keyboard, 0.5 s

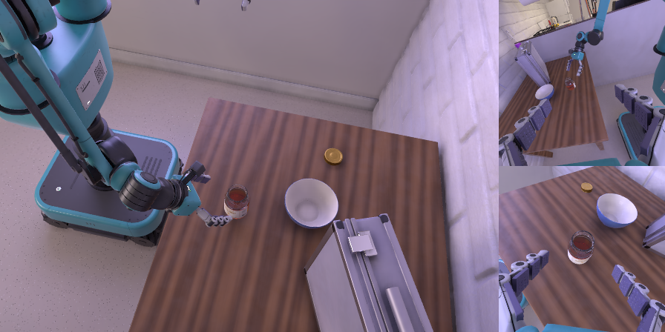R -22 890 445, 60 74 32, 47 0 -89, 116. L -36 643 889, -15 43 -89, -98 5 19, 116. Camera 1005, 6 85 52, 100 -7 0

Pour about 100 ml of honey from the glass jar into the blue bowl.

R> d17 f24 w11
